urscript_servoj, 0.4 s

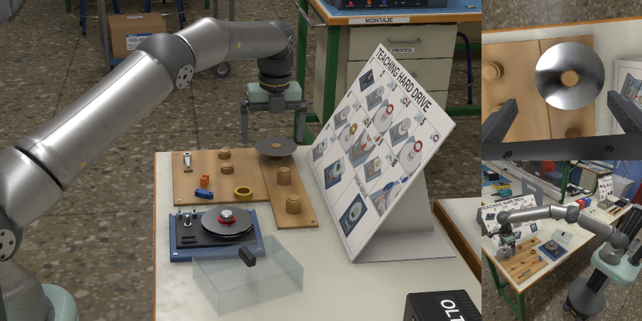R joints 49 62 15 43 -12 74 -39, 565 -487 65, 4 1 -100, 0 -100 -1, 110. Torso joints 512. Camera -778 -271 712, 88 -10 -46, -11 -99 0
servoj([0.8523, 1.0857, 0.2671, 0.7511, -0.2123, 1.2978, -0.6783])
rq_move(0)
set_torso([0.512])

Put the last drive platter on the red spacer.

servoj([0.8024, 1.2456, 0.2598, 0.4485, -0.2162, 1.4232, -0.6986])
